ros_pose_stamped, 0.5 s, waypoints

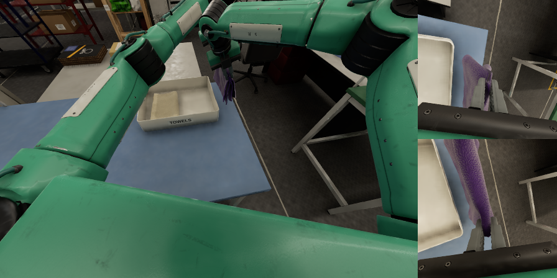R 685 27 217, 28 -28 -92, 27 -90 35, 12. L 861 93 219, 16 -34 -93, 32 -87 37, 10. Base. Head 10 55. Camera 129 13 544, 56 10 -82, 17 -98 0
right_pose: {position: {x: 0.6846, y: 0.0273, z: 0.2175}, orientation: {x: 0.967, y: 0.159, z: 0.116, w: 0.163}}
right_gripper: {position: 0.0116}
left_pose: {position: {x: 0.8613, y: 0.0933, z: 0.2189}, orientation: {x: 0.966, y: 0.177, z: 0.051, w: 0.183}}
left_gripper: {position: 0.0096}
base: {forward: 0.0000, left: 0.0000, turn_left: 0.000}
head: {pan: 0.176, tilt: 0.958}

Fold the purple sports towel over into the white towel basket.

right_pose: {position: {x: 0.6869, y: 0.0286, z: 0.2018}, orientation: {x: 0.962, y: 0.158, z: 0.119, w: 0.189}}
right_gripper: {position: 0.0060}
left_pose: {position: {x: 0.8624, y: 0.0943, z: 0.2027}, orientation: {x: 0.961, y: 0.175, z: 0.058, w: 0.206}}
left_gripper: {position: 0.0065}
base: {forward: 0.0000, left: -0.0001, turn_left: 0.000}
